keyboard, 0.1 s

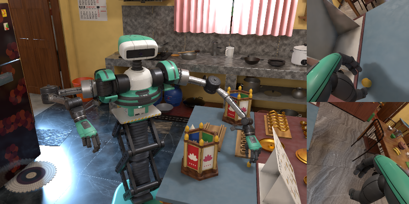R -294 700 1077, 0 100 0, 67 0 -74, 34, tips 15 22 124, 24 71 125, 6 71 125, -10 40 66, -21 39 60. L 557 975 1355, -1 100 0, -21 0 98, 40, tips 15 -19 125, 24 -74 126, 6 -74 125, -10 -40 66, -21 -39 59. Base. Camera 1031, -1 40 92, 100 2 0

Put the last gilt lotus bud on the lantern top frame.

L> f8
